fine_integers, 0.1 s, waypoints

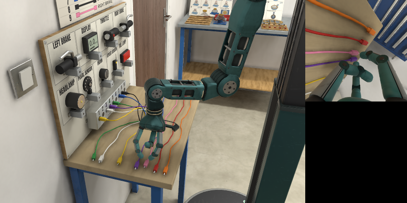R 353 251 854, 0 64 -76, 0 76 64, 29, tips 0 29 107, 17 10 152, -17 10 153. Base. Camera 116 970 1511, 25 -83 -50, -96 -29 0
35330,25102,85409,66,29484,10759,2917,0,2911,10698,1719,992,15203,-1705,985,15259,0,0,0

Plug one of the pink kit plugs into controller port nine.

35318,25096,83853,84,29478,10749,2994,0,2917,10692,1775,1052,15120,-1701,967,15188,1,0,7
